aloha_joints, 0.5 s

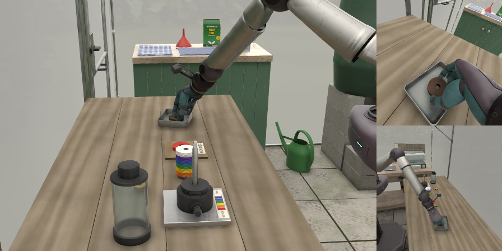R joints 22 60 -15 77 29 4 22, 653 -360 19, 35 13 -93, 37 -93 0, 29, tips 14 16 124, 15 76 125, 6 45 63, -10 43 56, -22 41 51. Torso joints 737. Base. Camera 424 1017 499, 13 -93 -35, -99 -13 0
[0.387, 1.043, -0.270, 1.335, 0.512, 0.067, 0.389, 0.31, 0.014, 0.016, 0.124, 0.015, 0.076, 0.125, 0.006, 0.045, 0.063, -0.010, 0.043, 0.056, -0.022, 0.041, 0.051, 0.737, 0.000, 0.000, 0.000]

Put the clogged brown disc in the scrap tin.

[0.386, 1.045, -0.270, 1.335, 0.512, 0.066, 0.389, 0.45, 0.014, 0.006, 0.124, 0.014, 0.086, 0.125, 0.006, 0.044, 0.067, -0.010, 0.041, 0.058, -0.022, 0.039, 0.053, 0.737, 0.000, 0.000, 0.000]
